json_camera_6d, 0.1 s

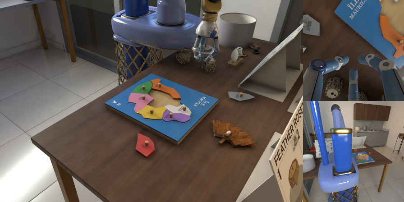R 214 -180 1034, -7 89 45, -88 -26 40, 23, tips 0 -20 146, 17 9 146, -17 10 147. Base. Camera 602, 0 -81 -58
{"arm": {"position": [0.214, -0.180, 1.034], "rotation": [-0.470, 0.366, -0.803, -0.880, -0.263, 0.395], "gripper": 0.023, "thumb": [0.000, -0.020, 0.146], "index": [0.017, 0.009, 0.146], "middle": [-0.017, 0.010, 0.147]}, "base": [0.000, 0.000, 0.000]}

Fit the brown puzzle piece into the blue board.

{"arm": {"position": [0.266, -0.190, 1.047], "rotation": [-0.321, 0.425, -0.846, -0.947, -0.133, 0.293], "gripper": 0.023, "thumb": [0.000, -0.019, 0.147], "index": [0.017, 0.010, 0.146], "middle": [-0.017, 0.010, 0.147]}, "base": [0.000, 0.000, 0.000]}
